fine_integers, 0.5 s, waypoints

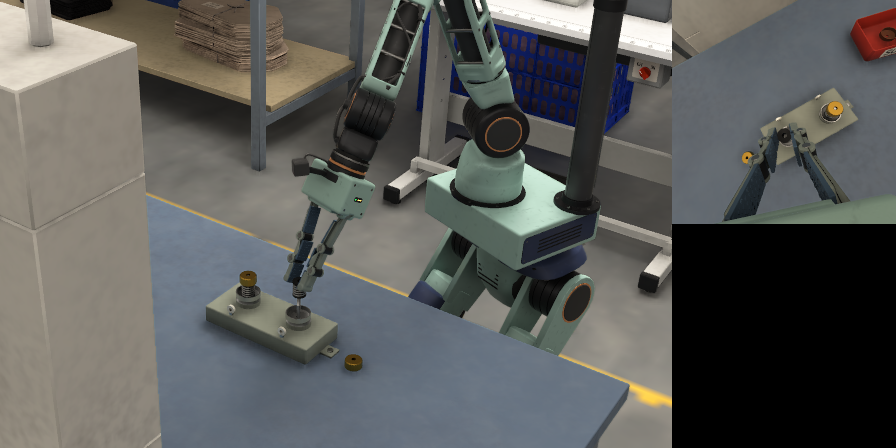R 560 127 126, 47 5 -88, 10 -100 0, 21. Base. Camera 1388 1325 1068, -52 -69 -50, -81 58 3
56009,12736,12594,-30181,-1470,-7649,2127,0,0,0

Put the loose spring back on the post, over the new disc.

56028,12730,11076,-30181,-1478,-7656,1550,-5,0,0
